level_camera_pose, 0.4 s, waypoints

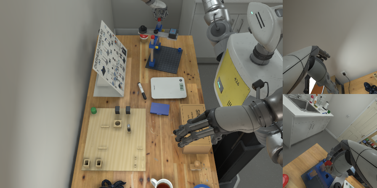R 113 959 1313, 2 100 -1, 99 -1 16, 15, tips 16 34 134, 26 64 135, 7 66 134, -11 46 60. L 145 569 280, -48 87 -11, 86 49 15, 104, tips 9 10 133, 25 -112 135, 6 -113 135, -11 -113 131. Base. Camera 1229, 0 81 59, 100 0 0
R528740578502600499599499516015t500500500i500500500m500500500r500500500 L536642320452587489586549515104t500500500i500500500m500500500r500500500 B500500500

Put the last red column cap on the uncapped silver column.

R528738578502600499599499516000t499523492i497489496m499488495r500499501
